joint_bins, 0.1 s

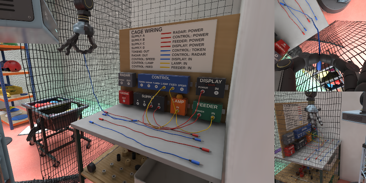R joints -85 28 -26 123 -148 -35 35, 282 494 423, -8 7 -99, -100 -1 8, 0, tips 0 -13 158, 30 125 156, 0 7 160, -30 90 178. Torso joints 794. Base. Camera 228 -478 390, 38 90 -22, 92 -39 0

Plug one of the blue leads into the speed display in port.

127 125 127 130 127 127 129 0 128 128 128 128 128 128 128 128 128 128 128 128 128 128 128 128
